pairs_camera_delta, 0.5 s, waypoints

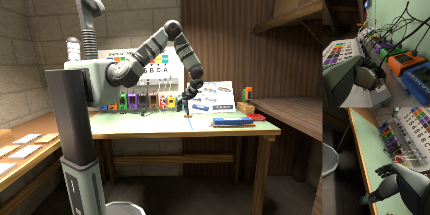R 125 25 947, 4 97 25, -53 -19 82, 76, tips 13 -5 104, 18 83 105, 3 84 105, -10 84 102. L -543 -205 1494, 7 54 84, -100 3 7, 20, tips 13 -23 104, 20 -55 105, 5 -55 104, -9 -36 47. Base. Camera 447, -5 -97 -25

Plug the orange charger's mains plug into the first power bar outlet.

R: position x=+0 y=+0 z=+0 thumb thumb_x=+0 thumb_y=+0 thumb_z=+0 index index_x=+0 index_y=+0 index_z=+0 middle middle_x=+0 middle_y=+0 middle_z=+0 ring ring_x=+0 ring_y=+0 ring_z=+0 | L: position x=+0 y=+1 z=+0 grip=-15 thumb thumb_x=+2 thumb_y=-19 thumb_z=-6 index index_x=-1 index_y=+11 index_z=-3 middle middle_x=+0 middle_y=+7 middle_z=-3 ring ring_x=+0 ring_y=+0 ring_z=+0 | base forward=+0 left=+0 turn_left=+0.0
